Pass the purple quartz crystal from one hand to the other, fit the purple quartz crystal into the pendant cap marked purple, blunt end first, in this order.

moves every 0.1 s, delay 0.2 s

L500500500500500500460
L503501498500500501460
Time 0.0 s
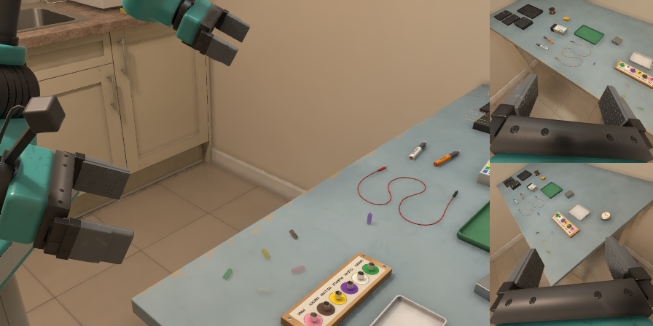C529 R466574361587542525523509403094 L495563488588546489479517404094

L508504495501499502460
L515508490502498504460
L523512485502497506467
L530517481503497508500
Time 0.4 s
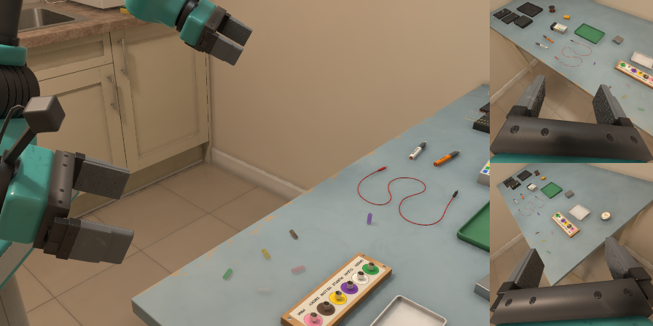C529 R466574361587542525523509403094 L499565486587549491480518404064

L534522477503497510500
L536526475502497512500
L536529476501498512500
L534531477501499512500
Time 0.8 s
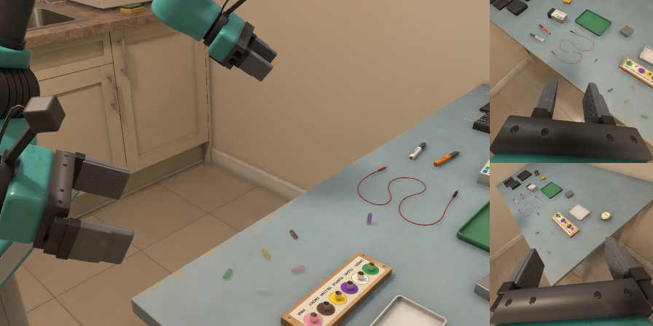C529 R466574361587543525523509403094 L513574476579562497482519403040

L533534477500499512500
L531535478499500512500
L530536479499501511500
L529537479498501510500
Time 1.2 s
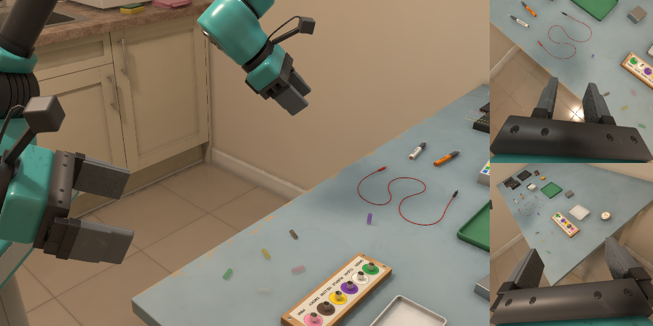C529 R466574361587542525523509403094 L528589466566575499480516403040

L529539480497501510500
L528540481496502510500
L526540481496502509500
L523540483496502507500
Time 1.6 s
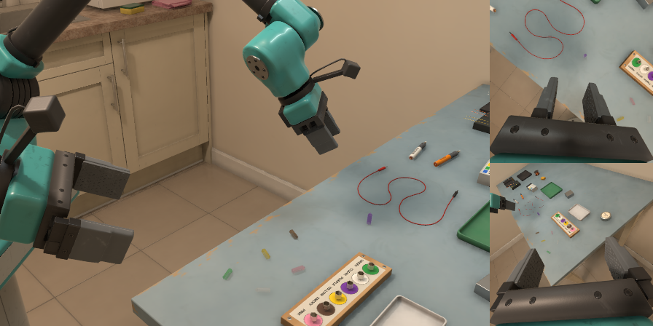C529 R466574361587542525523509403094 L540605457553585495476509403040

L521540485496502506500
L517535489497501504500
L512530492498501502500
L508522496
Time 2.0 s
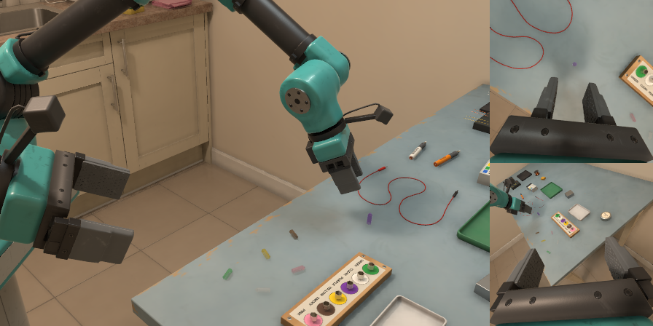C529 R466574361587542525523509403094 L550622451544589489474501404040

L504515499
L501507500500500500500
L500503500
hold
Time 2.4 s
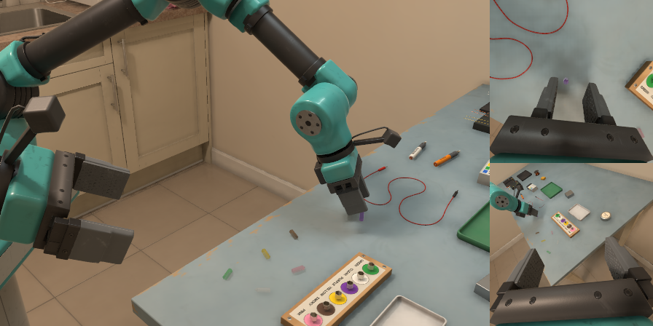C529 R466574361587542525523509403094 L552629450544589488473500404040

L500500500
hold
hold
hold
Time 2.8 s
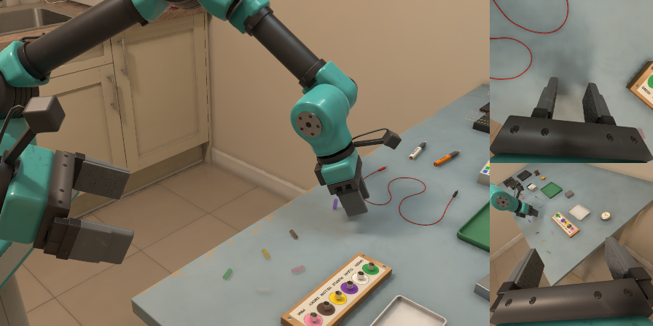C529 R466574361587542525523509403094 L552629450544589488473500404040

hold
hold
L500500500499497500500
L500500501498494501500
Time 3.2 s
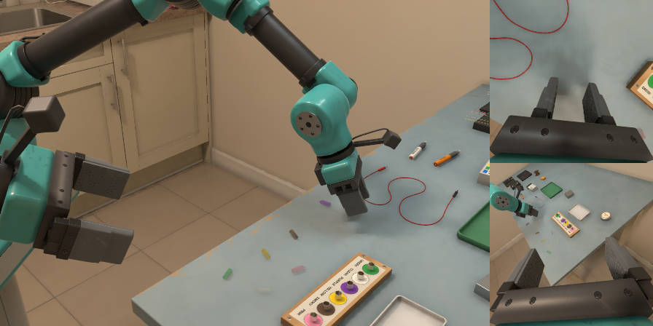C529 R466574361587542525523509403094 L552629450544589488473500404040

L499499502497489501500
L498499503497484501500
L498499503496480502500
L498499505495477503500
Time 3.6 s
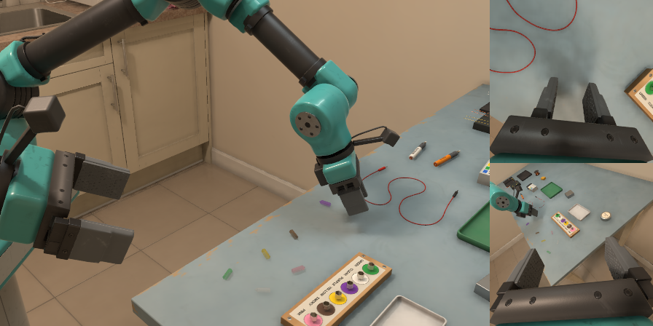C529 R466574361587542525523509403094 L552629450544589491489496401040

L498499505495476503500
L498499504495476502500
L498500504495476502500
L497500504495476503500
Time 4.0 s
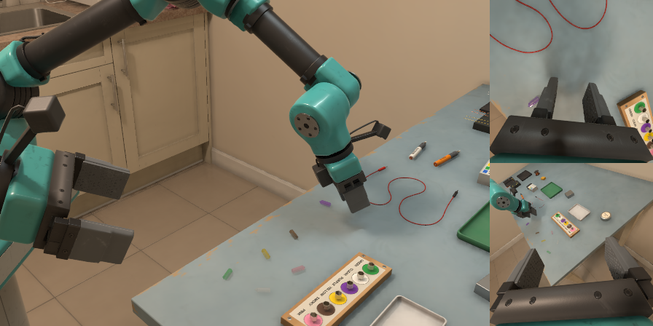C529 R466574361587542525523509403094 L551629452542591498520489403040

L497500504495475503500
L497500504496475503500
L497501505496476503500
L497501505495476502500
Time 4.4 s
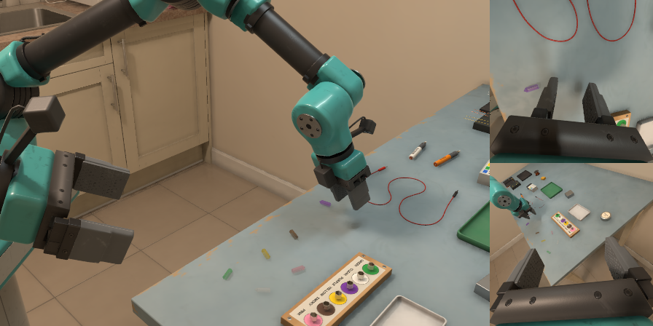C529 R466574361587542525523509403094 L550629454538592506555483418040

L497500504495476502500
L497500504495476502500
L498501504495476502500
L497501504495476503500
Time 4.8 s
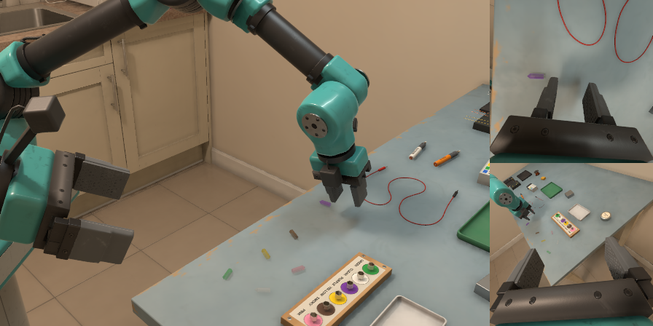C529 R466574361587542525523509403094 L548629456530595512583480449040

L497501503495476503500
L497501504495476503500
L497502503495476503500
L497502503495476502500
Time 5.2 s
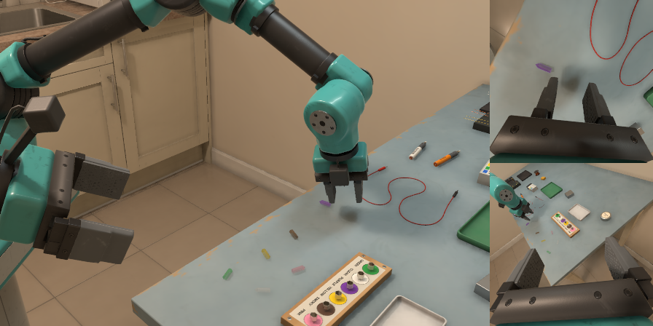C529 R466574361587542525523509403094 L547629457523596514596481479040

L497501503495476502500
L497501503495476502500
L497502503495477503500
L497502503494476503500
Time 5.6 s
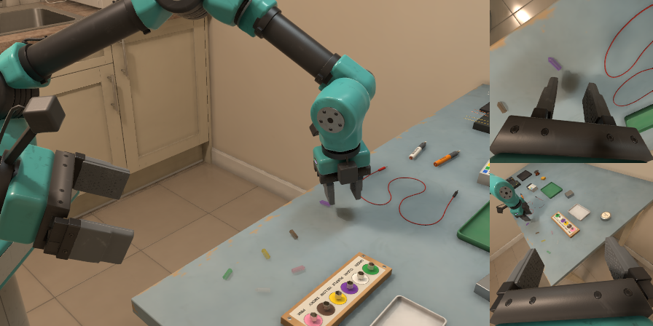C529 R466574361587542525523509403094 L546630459513598513596484521040

L497501503495476502500
L497501503495476502500
L497502503495476502500
L497502503495477503500
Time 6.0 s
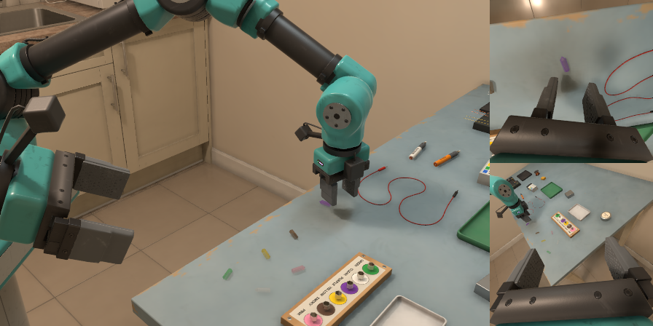C529 R466574361587542525523509403094 L544631460506600508582491556040

L497502502495479503500
L498502502496482502500
L499502501497488501500
L499501500498493501500
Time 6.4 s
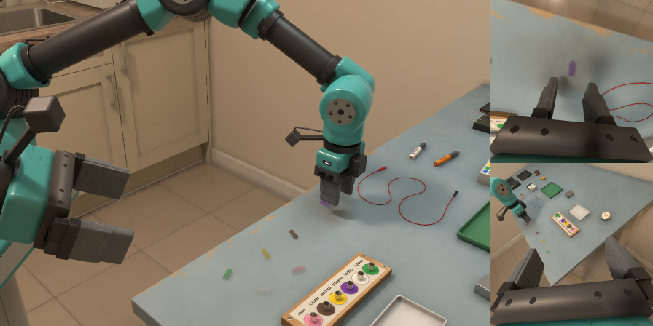C529 R466574361587542525523509403094 L543632461501600502563498578040

L500501501499496500500
L500500500
L500500500
hold
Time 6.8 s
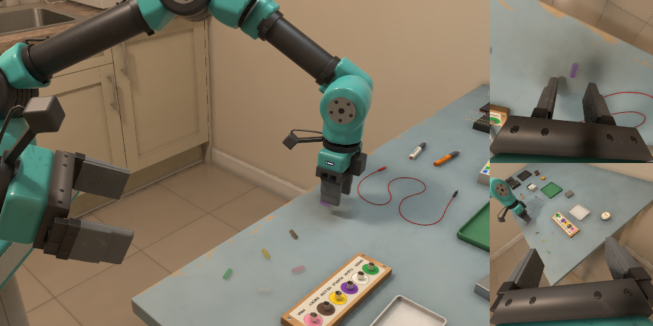C529 R466574361587542525523509403094 L543632462500600500555500584040

L500501500500500500479
L500504500
L501508500
L501512500
L501513500
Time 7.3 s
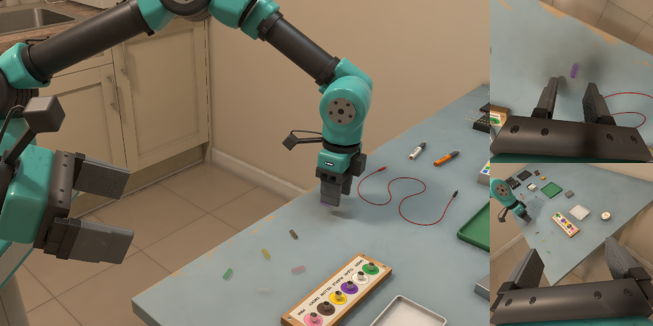C529 R466574361587542525523509403094 L543633461500600500555500584040

L500511500
L500507500
hold
hold
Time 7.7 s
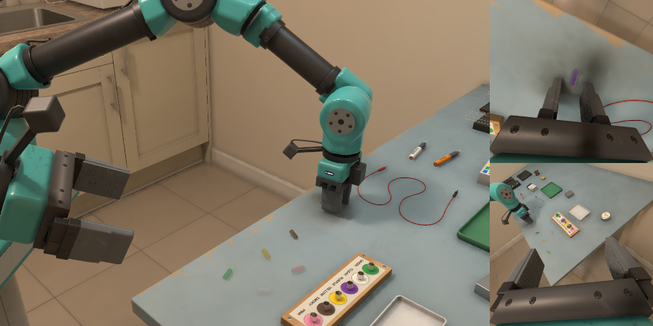C529 R466574361587542525523509403094 L543638461500600500555500584022

hold
L500500500501500500500
L499501500
hold
hold
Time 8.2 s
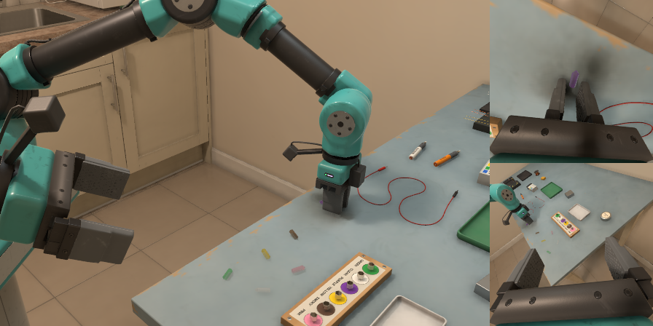C529 R466574361587542525523509403094 L543639461500600500555500584019

L500501500500500500486
hold
hold
L500500500
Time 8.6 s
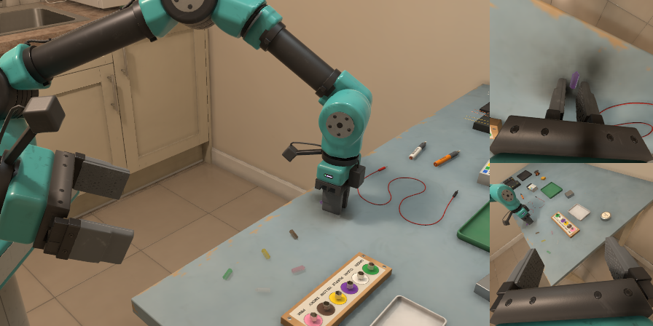C529 R466574361587542525523509403094 L543639461500600500555500584010

hold
L500501500
L500501500500500500497
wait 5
L500497500
L500492500
L500486499502502499500
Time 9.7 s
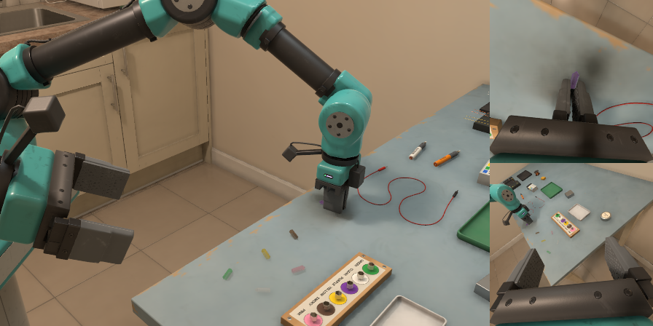C529 R466574361587542525523509403094 L543639461500600500555500584008

L500483498504505497500
L499484497507509495500
L499486496510513494500
L499489495513517493500
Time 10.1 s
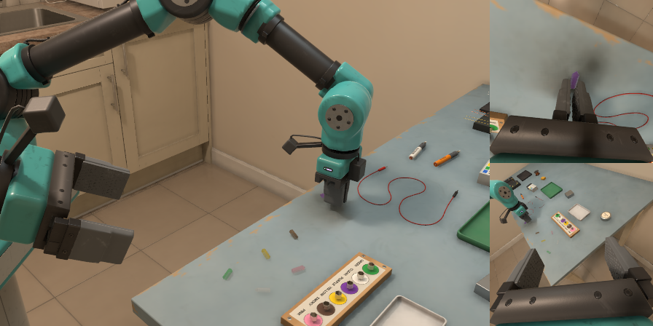C529 R466574361587542525523509403094 L543633461503600505559494581008

L498491494514519492500
L498492493514520491500
L498492494515520491500
L499493494515520492500
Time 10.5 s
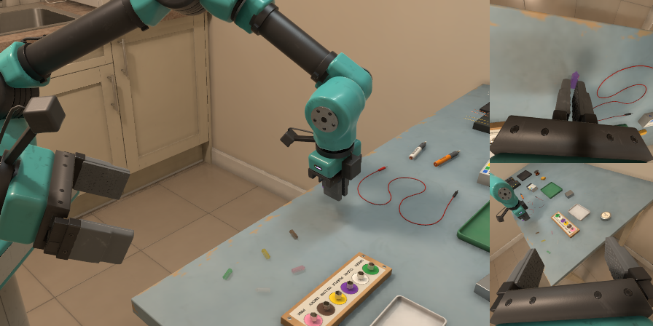C529 R466574361587542525523509403094 L542629459515597519574476563008

L499492493515520492500
L498493492514520493500
R501500501 L498493491514520493500
R505500505501497500500 L499493492515520493500
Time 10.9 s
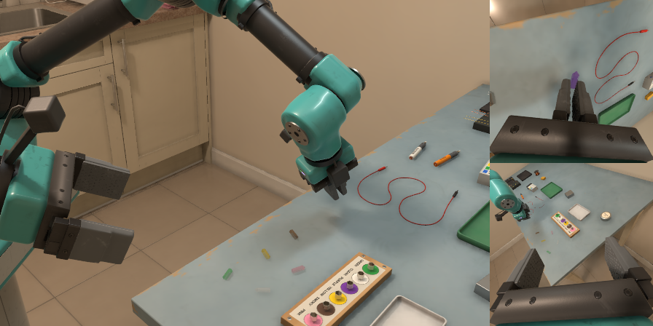C529 R466574361587542525523509403094 L542625456538587533584453526008

R510500510503493500460 L498492492515521493500
R518500517505488500460 L498493492514521494500
R524500523506484500460 L498493491514521494500
R530501528506480501460 L498494490514521494500
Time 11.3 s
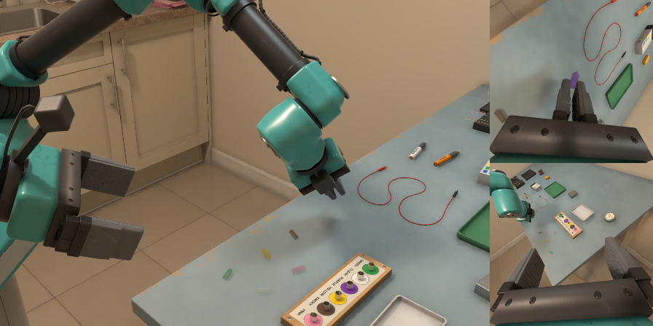C529 R468574363586542530528511405089 L541622453555576535582444493008

R531501530506478502460 L498493490514521494500
R532503531505478504468 L498494490514521494500
R532504531504478506500 L497494490514521494500
R532505530502478508500 L497494490513521494500
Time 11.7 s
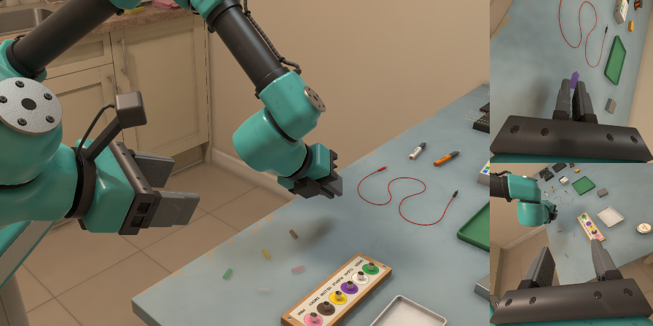C529 R480574375572539557553520418053 L540619449572563530569442456008

R531506530499479509500 L497494489513521495500
R531508529497480510500 L497495489514521495500
R531509528495481511500 L497495489513522494500
R531511528492483512500 L496495488513522494500
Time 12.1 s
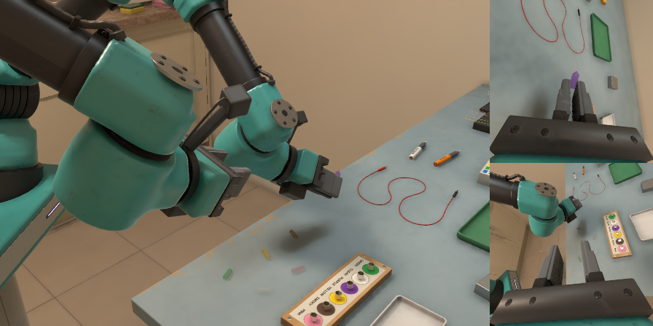C529 R494576388545544578575530440030 L539617444584551516545450426008

R531511528489485513500 L496495488513522495500
R531512527486487513500 L496496488513522495500
R531513526484489512500 L496496488512521494500
R530514525483492511500 L495496487512521494500
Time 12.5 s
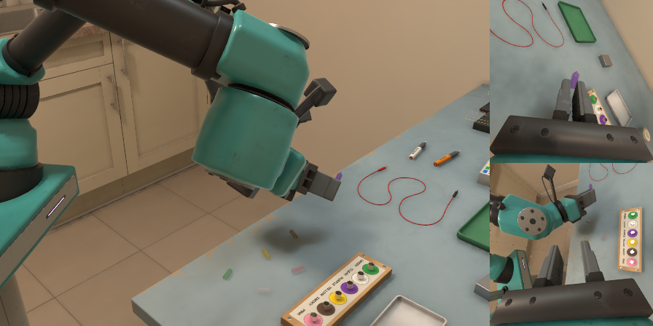C529 R507581400513559580582539458030 L537614439590543496513465407008

R530515524481494511500 L495497487512522494500
R530515523480496510500 L494497488512522493500
R530516522479499508500 L494498488512522493500
R525516520481501506500 L494498487512522493500
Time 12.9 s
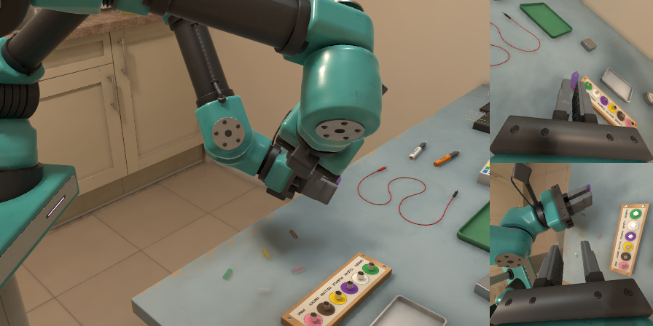C529 R523588412488580558580543457030 L535613432588537471475486404008

R520517518484501505500 L494498488511521493500
R513518513489501503500 L495498490509517494500
R506518510493501501500 L496499493507513496500
R501513506 L497499495504509497500
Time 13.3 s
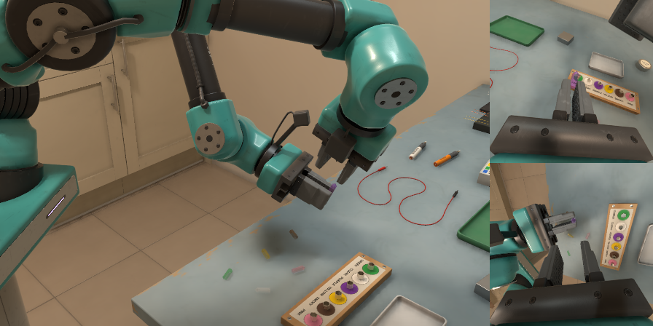C529 R533595420480591536576537446030 L532612427580535451446506416008

R499508504
R500504501 L500500499500501500500
L500500499500501500500
L500500500
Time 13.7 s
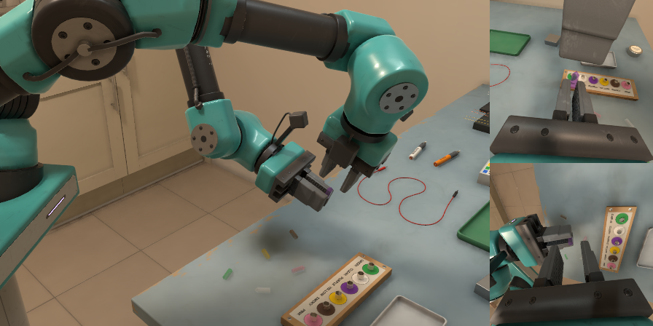C529 R533600422480593532575535444030 L531611425576535445438513423008

hold
R499501500500500500490
R499502500
R499504501
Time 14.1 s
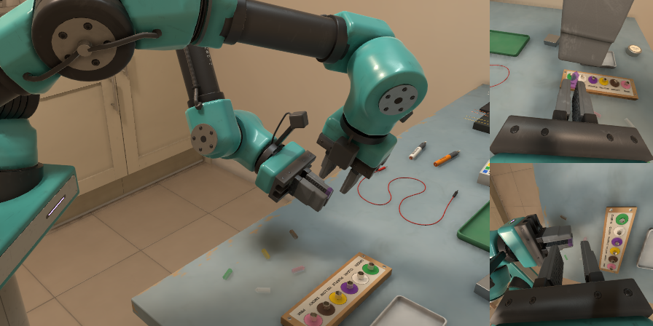C529 R533600422480593532575535444030 L531611425575535444437513423008

R497507502501499500500
R496509502
R497508502
R498508503
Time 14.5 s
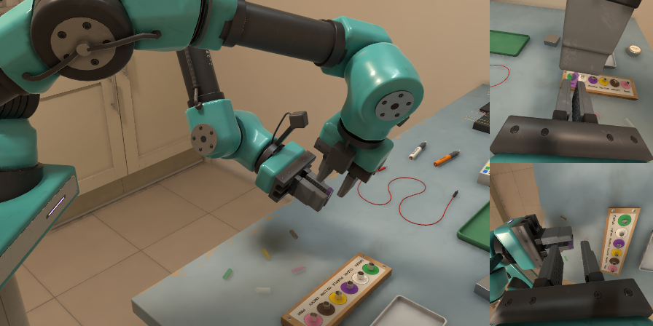C529 R532602423480592532576536445028 L531611425575535444437513423008

R498507503
R499506502
R499504501
R499503501
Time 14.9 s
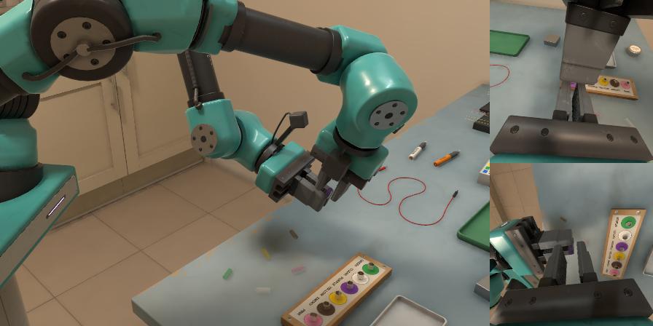C529 R531606424480592533576536445020 L531611425575535444437513423008

hold
hold
R500500500500500500480
hold
